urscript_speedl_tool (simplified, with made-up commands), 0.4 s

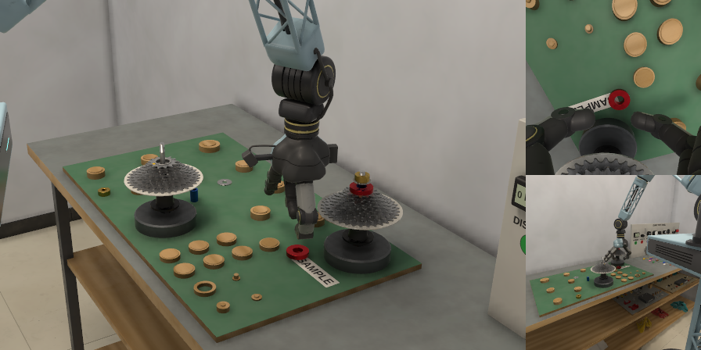R 68 652 1197, -1 100 0, -16 0 99, 45, tips 0 -35 158, 30 124 157, 0 33 160, -30 124 157. Camera 740, 0 42 91, 100 -1 0

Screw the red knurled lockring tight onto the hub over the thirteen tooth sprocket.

speedl(in_tool([0.001, -0.001, 0.023, 0.00, 0.00, 0.00]), a=5)
rq_move(180)
set_thumb([0.000, 0.000, 0.000])
set_index([0.000, 0.000, 0.000])
set_middle([0.000, 0.000, 0.000])
set_ring([0.000, 0.000, 0.000])
